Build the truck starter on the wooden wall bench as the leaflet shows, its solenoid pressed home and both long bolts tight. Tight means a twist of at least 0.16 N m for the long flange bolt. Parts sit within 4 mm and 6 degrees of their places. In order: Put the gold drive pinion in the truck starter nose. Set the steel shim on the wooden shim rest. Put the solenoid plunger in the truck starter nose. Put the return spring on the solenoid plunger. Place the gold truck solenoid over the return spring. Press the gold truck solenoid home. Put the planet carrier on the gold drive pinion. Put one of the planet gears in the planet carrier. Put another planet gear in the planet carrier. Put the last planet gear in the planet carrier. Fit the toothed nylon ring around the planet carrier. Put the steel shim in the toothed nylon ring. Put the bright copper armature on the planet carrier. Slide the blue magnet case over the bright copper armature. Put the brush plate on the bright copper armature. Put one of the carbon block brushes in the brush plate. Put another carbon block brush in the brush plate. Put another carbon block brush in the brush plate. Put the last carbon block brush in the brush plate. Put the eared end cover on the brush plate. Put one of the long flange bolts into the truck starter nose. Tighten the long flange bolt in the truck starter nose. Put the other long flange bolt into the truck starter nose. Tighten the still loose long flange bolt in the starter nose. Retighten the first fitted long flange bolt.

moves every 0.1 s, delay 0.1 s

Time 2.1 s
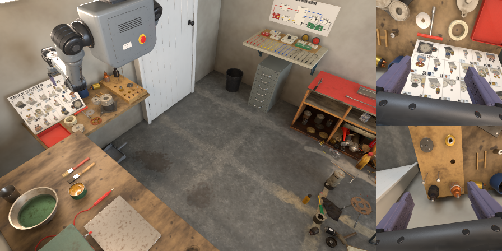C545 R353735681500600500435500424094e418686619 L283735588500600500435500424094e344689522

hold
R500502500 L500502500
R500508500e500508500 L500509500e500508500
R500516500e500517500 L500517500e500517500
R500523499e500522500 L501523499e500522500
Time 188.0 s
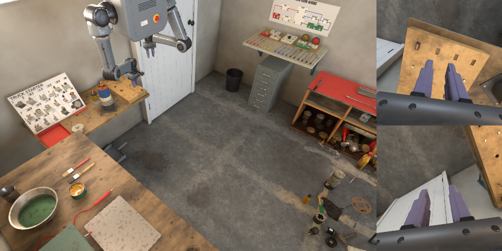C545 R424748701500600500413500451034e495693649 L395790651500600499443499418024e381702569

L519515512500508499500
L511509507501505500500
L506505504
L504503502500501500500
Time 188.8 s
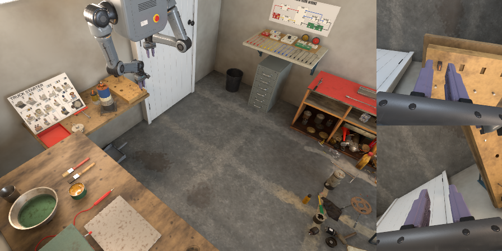C545 R424748701500600500413500451034e495693649 L405798658500600499432499426024e384701581

L500502500
L500508499500499500500
L499514498501498499500
L499515498
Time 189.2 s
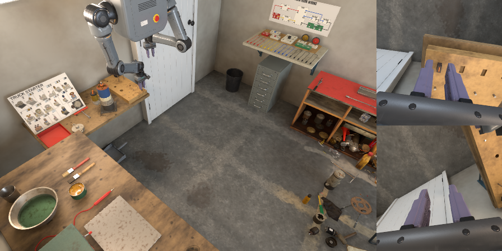C545 R424748701500600500413500451034e495693649 L404800658500600500433500426024e385701581

L500511499
L501505501
hold
hold
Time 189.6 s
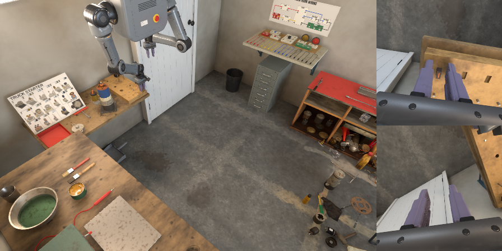C545 R424748701500600500413500451034e495693649 L404804658501600500434501425024e386701583

L499500499500500500476
hold
hold
hold
hold
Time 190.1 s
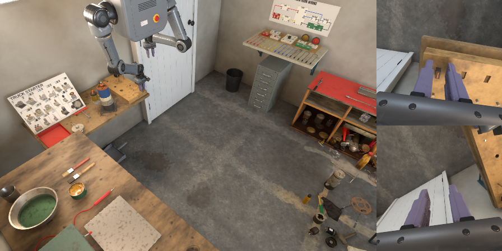C545 R424748701500600500413500451034e495693649 L404804657501600500434501425018e385701583

hold
hold
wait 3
R500498500 L500498500e497497502
R500491500e500491500 L500491500e497491502
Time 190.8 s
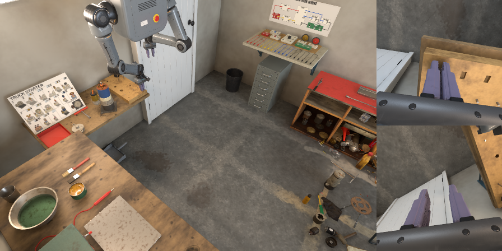C545 R424748701500600500413500451034e495693649 L404804657501600500434501425007e385701583

R500483500e500483500 L500483500e499483501
R500479500e500479500 L500479500e501479501
R500480500e499479499 L500480501e501479502
R500486500e499485499 L500486501e500485502
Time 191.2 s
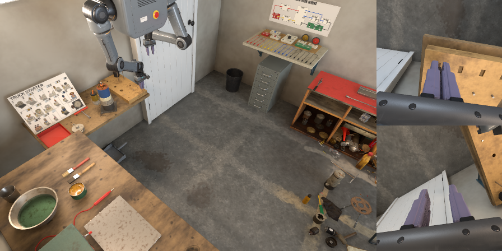C545 R424740701500600500413500451034e495684649 L404796657501600500434501425007e385692583

L500494500
hold
hold
hold
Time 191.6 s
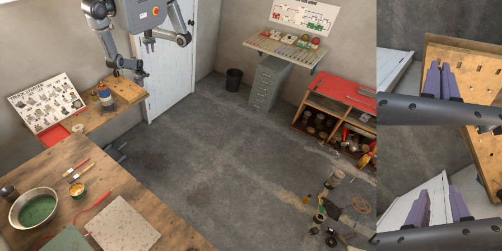C545 R424738701500600500413500451034e495683649 L404794657501600500434501425007e385690583

hold
L493487493500502501500
L484475486500504501500
L474473477499507500500
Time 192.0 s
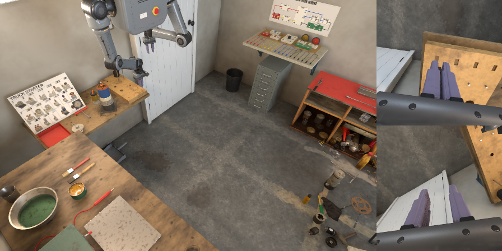C545 R424738702500600500413500451034e495683649 L402790656500600501432500427007e383691580

L468475473499509500500
L465475470500509500500
L465475469500509500500
L465476469499510500500
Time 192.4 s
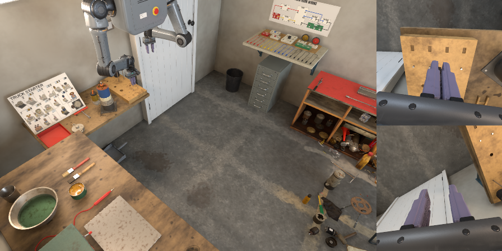C545 R424738701500600500413500451034e495683648 L389778644500600500423500436007e376691562

L465476471499510500500
L465476470500509500500
L465476470500509500500
L465476470500510500500
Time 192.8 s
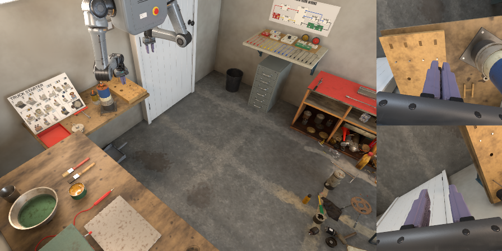C545 R424738701500600500413500451034e495683648 L371766629501600500414501449007e379687543

L466476471500509501500
L466476471499509501500
L465476471499509501500
L465476471499509500500
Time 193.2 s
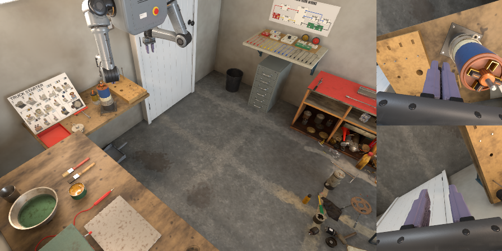C545 R424738701500600500413500451034e495683648 L358757617500600500408500460007e389685538

L466478471499509500500
L472487475499508500500
L477496480499506501500
L485504489500504501500
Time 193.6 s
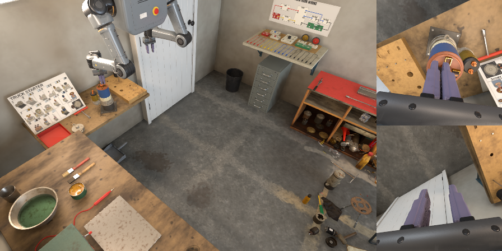C545 R424738701500600500413500451034e495683649 L345749605500600499404500472007e409684550

L494510497
L499509500
L500506500
hold
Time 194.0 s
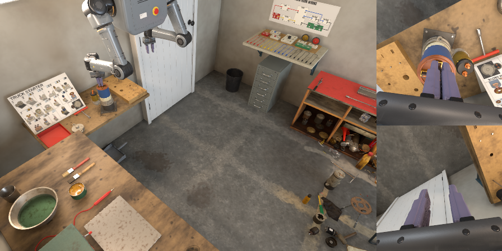C545 R424738701500600500413500451034e495683649 L342753603499600499403499475007e405685548

hold
hold
L500504500
L500509500500500499500
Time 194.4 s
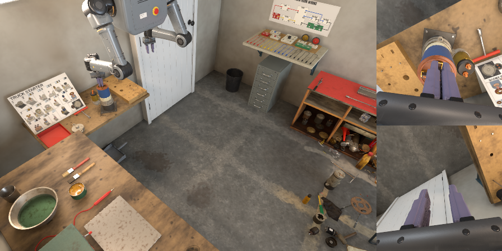C545 R424738701500600500413500451034e495683649 L342754603500600499403499475007e404685547

L499509501
L500508502
L500508500e487500491
L500507500
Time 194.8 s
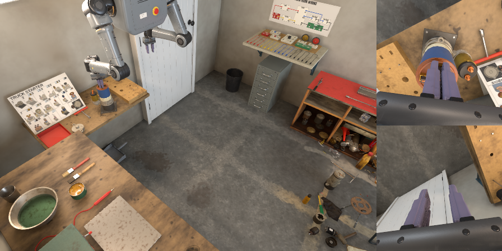C545 R424738701500600500413500451034e495683649 L342758603500600499403500475007e400685544

hold
L500502500
hold
hold
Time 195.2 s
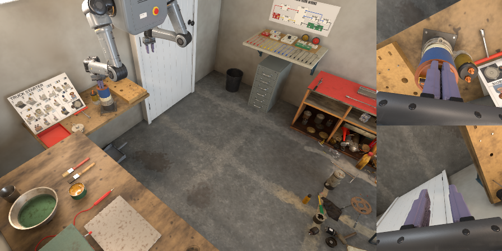C545 R424738701500600500413500451034e495683649 L342759603500600500403500475007e399685543

L501501500500500500510
L501501500500500500509
hold
hold
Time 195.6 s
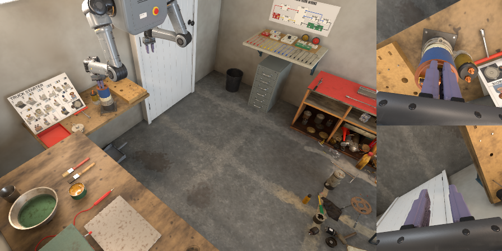C545 R424738701500600500413500451034e495683649 L342759603500600500403500475017e398685543

hold
hold
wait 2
L500493500500500500524
L499486500
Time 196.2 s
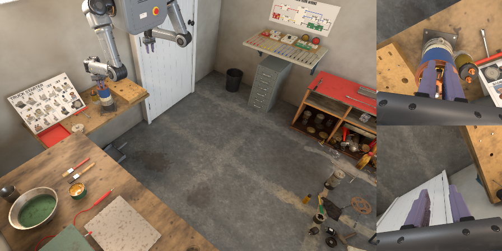C545 R424738701500600500413500451034e495683649 L342759603500600500403500475016e400685544

L500482501
L498480499500499500500
L492488493500494500500
L485499488499487500500
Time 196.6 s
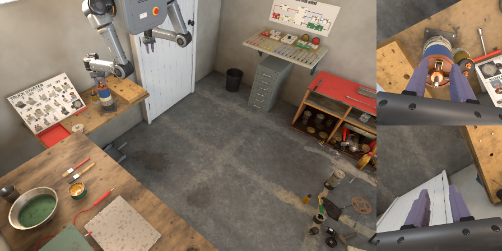C545 R424738701500600500413500451034e495683649 L341751603500600500404500473040e409685555

L479510483499483500500
L477517482500482500500
L477521481500482500500
L477521481500482501500
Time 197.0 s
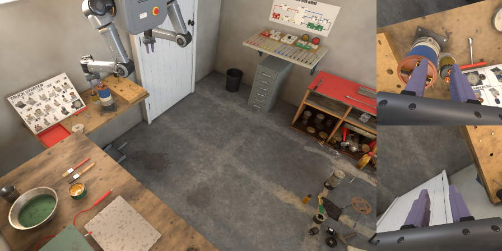C545 R424738701500600500413500451034e495683649 L332756596501600500414501450040e404687555

L478521482500481501500
L477521482500481500500
L477521482500482500500
L477521482499482501500
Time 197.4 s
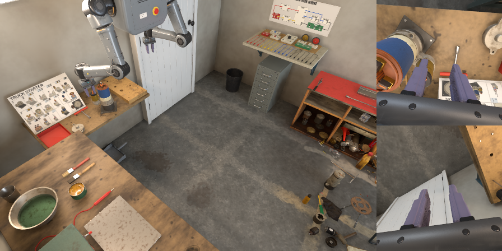C545 R424738701500600500413500451034e495683649 L324764588501600500429501430040e399688554

L478521481499481500500
L477520482500481500500
L478520483500482501500
L478521481500482501500
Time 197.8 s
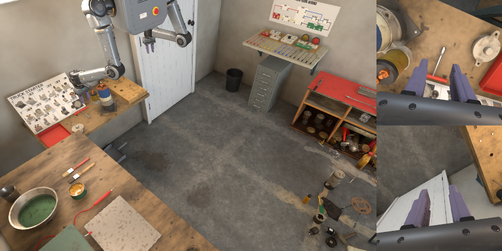C545 R424738701500600500413500451034e495683649 L312775580501600500455500411040e389689554

L478524481500482500500
L479527484500483500500
L485529488499488501500
L493527493499494501500
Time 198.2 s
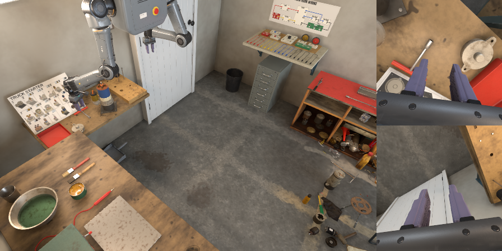C545 R424738701500600500413500451034e495683649 L304785572501600500478500403040e381690556

L498517497500498500500
hold
hold
hold
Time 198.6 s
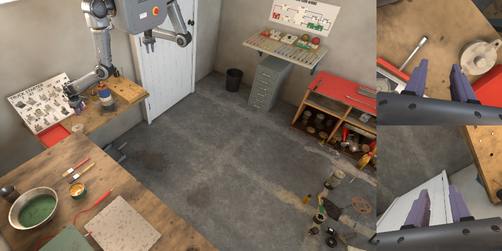C545 R424738701500600500413500451034e495683649 L302792571501600500483500401040e376690556

hold
hold
L500500501
hold
L500500501
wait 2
B498504500
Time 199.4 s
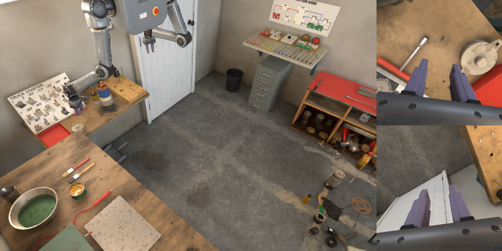C545 R424738701500600500413500451034e495683649 L302792571501600500483500401040e376690556

B491514500
B482527500
B476536500
B475537500
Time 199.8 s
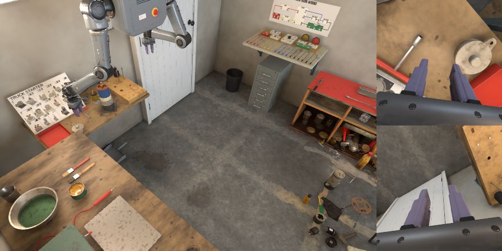C545 R422738692500600500413500451034e493683636 L301792562501600499483500401040e374690543

B480531500
B488518500
hold
hold
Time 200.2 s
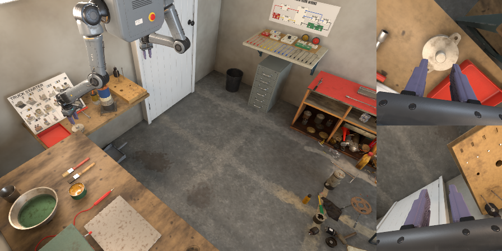C545 R420738678500600500413500451034e492683626 L299792547501600499483499401040e373690533

hold
hold
hold
hold
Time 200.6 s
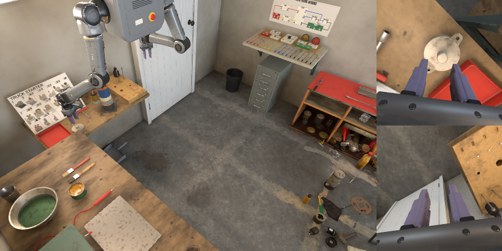C545 R421738679500600500413500451034e492683626 L299792549501600500483500401040e373690533

L500509499
L500517497
L500515498500499501500
L500510498
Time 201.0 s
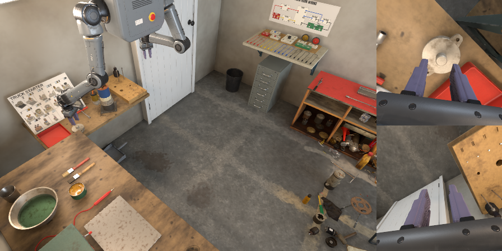C545 R421738679500600500413500451034e492683626 L299797548501600500483500401040e370690534

L500507499
L500504499
L500502500
hold
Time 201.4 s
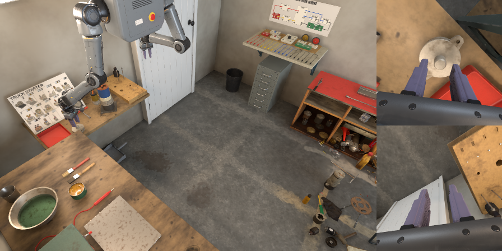C545 R421738679500600500413500451034e492683626 L299800547500600500484500401040e369690534

hold
hold
L500509499
L500517498
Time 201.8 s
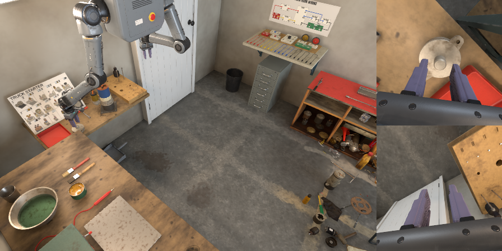C545 R421738679500600500413500451034e492683626 L299800547500600500484500401040e369690534

L499516499
L500512500
L500506500
L500502500
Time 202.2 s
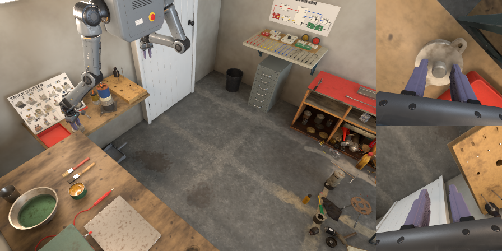C545 R421738679500600500413500451034e492683626 L299807547500600500484500401040e363689536

hold
L500500500501500499460
hold
L500500500500500500500
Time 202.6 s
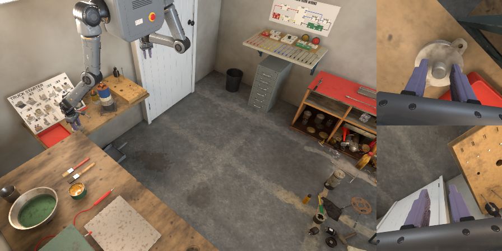C545 R421738679500600500413500451034e492683626 L299807547501600500484500401040e362689536

hold
hold
hold
hold
hold
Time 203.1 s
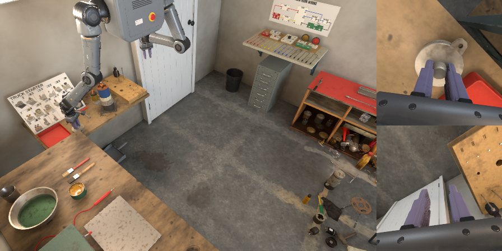C545 R421738679500600500413500451034e492683626 L299807547500600500484500401023e362689536

L500495500
L501489501
L504483506500502500500
L508477512500504500500
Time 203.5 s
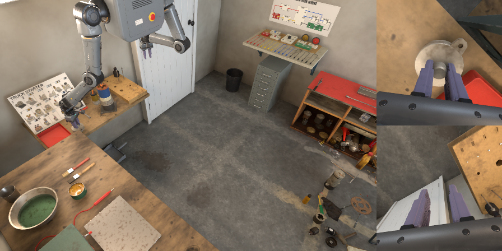C545 R421738679500600500413500451034e492683626 L300804547501600500484500401023e365689535

L513468521500507500500
L517462526500508500500
L518459529500509500500
L518458529500509500500
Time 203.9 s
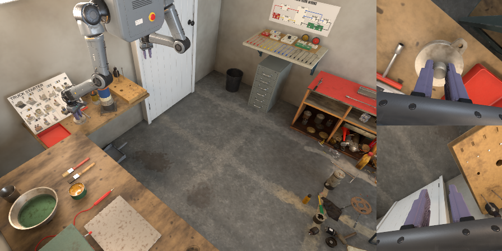C545 R421738679500600500413500451034e492683626 L307787559500600500471500404023e381690533

L518457530500509499500
L519458530500510499500
L519458530500510500500
L519458529500509500500
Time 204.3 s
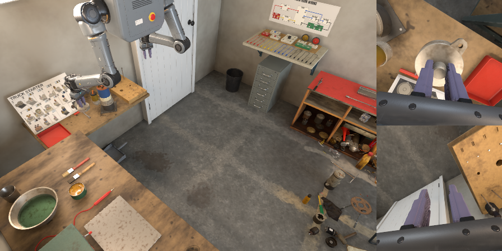C545 R421738679500600500413500451034e492683626 L315767572500600500458500409023e392689535

L518458529500509499500
L518458530500509499500
L519460531500510500500
L521464532500510500500
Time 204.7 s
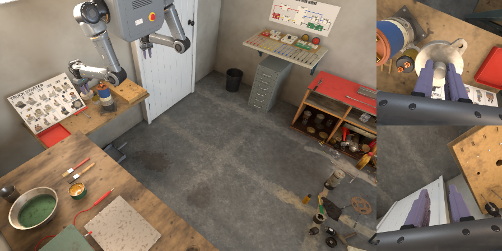C545 R421738679500600500413500451034e492683626 L322751583501600500447500415023e397689539

L524471537500510499500
L526480542501510499500
L525492540501509500500
L523500535500507500500
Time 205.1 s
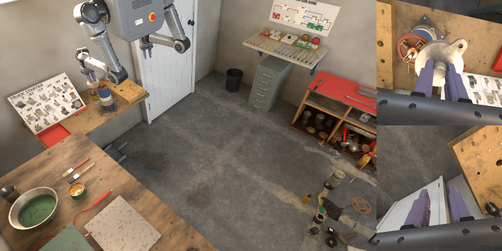C545 R421738679500600500413500451034e492683626 L334740602500600500433500425023e397689541

L517503526500505499500
L510502517500503499500
L506501509500502500500
L503501505
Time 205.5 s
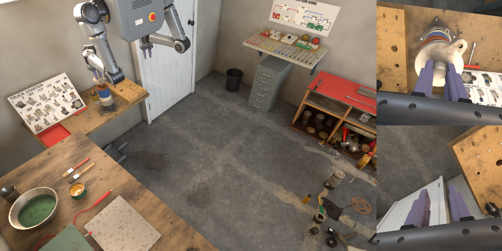C545 R421738679500600500413500451034e492683626 L339741610501600499429500429023e394690541

L501501502501501500500
hold
hold
hold
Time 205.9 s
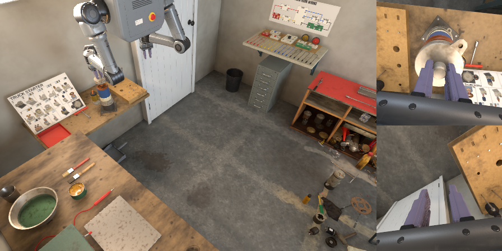C545 R421738679500600500413500451034e492683626 L340741611501600500429501430023e393690541

L499509500
L499518500500499501500
L499518500
L500515500
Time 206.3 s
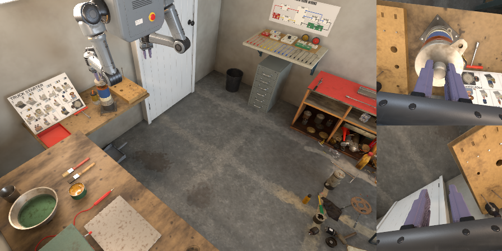C545 R421738679500600500413500451034e492683626 L340746611500600500429500429023e391690539

L501511500
L500507500
L500507500
L500507500
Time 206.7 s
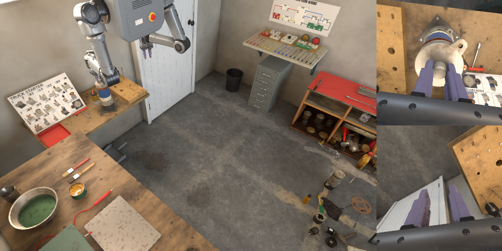C545 R421738679500600500413500451034e492683626 L340751611500600500429500429023e388690537

L500507500
L500506500
hold
hold
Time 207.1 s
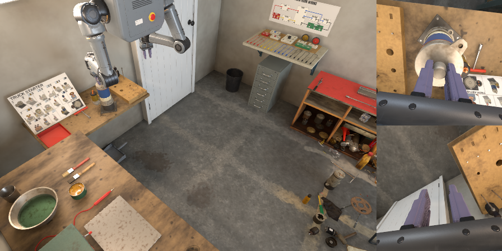C545 R421738679500600500413500451034e492683626 L340754611500600500429500429023e386690536

L500500500
hold
L500500500500500500510
L500500500500500500509
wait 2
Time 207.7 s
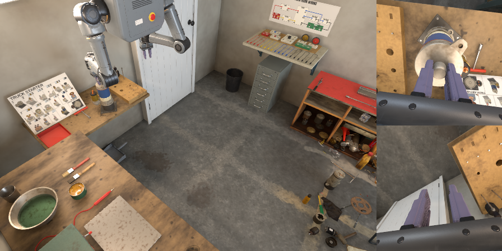C545 R421738679500600500413500451034e492683626 L340754611500600500429500429023e386690536

hold
hold
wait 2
L500493500
L500485500500500500494
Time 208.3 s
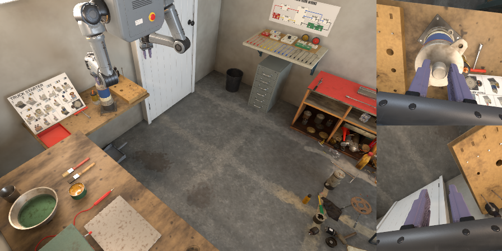C545 R421738679500600500413500451034e492683626 L340753611500600500429500429032e387690536

L499480500
L496481497500498500500
L484491488500493500500
L471503478500487500500
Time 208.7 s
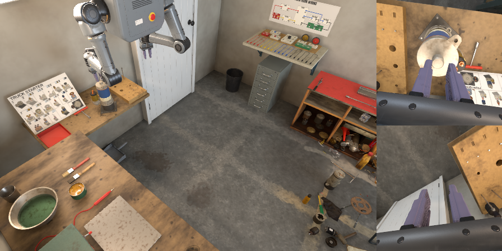C545 R421738679500600500413500451034e492683626 L337746609500600500433500426026e391690539

L464509474500484500500
L462511473500483500500
L462511472500482501500
L462511471500482501500
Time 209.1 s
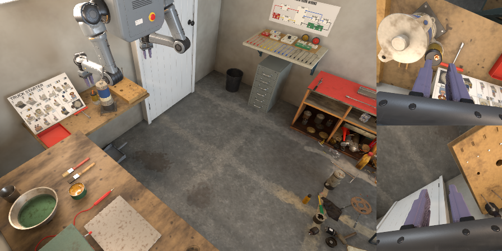C545 R421738679500600500413500451034e492683626 L320750597500600501454501411026e390690541

L461511472500483501500
L462511473500483500500
L461510472500482501500
L462510472500482501500
